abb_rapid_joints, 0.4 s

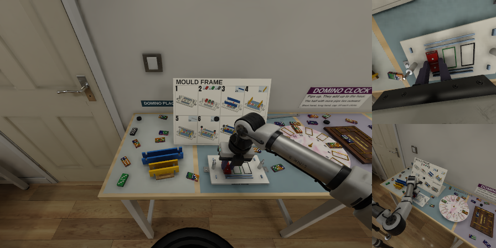R joints 87 98 -87 129 -80 82 36, 593 -121 880, 5 9 -100, 11 -99 -8, 23. Torso joints 586. Base. Head 6 41. Camera 253 8 1385, 75 8 -66, 10 -99 0
MoveAbsJ [87.4,97.8,-87.4,129.4,-80.4,81.6,35.8], vmax, fine, tool0;
g_MoveTo 22.7;
Set_torso [585.8];
Set_base [0.0,0.0,0.0];
Set_head [5.8,41.4];

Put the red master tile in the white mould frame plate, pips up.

MoveAbsJ [83.6,100.6,-89.2,129.0,-81.4,84.0,39.0], vmax, fine, tool0;
g_MoveTo 37.7;
Set_base [0.0,-0.1,0.0];
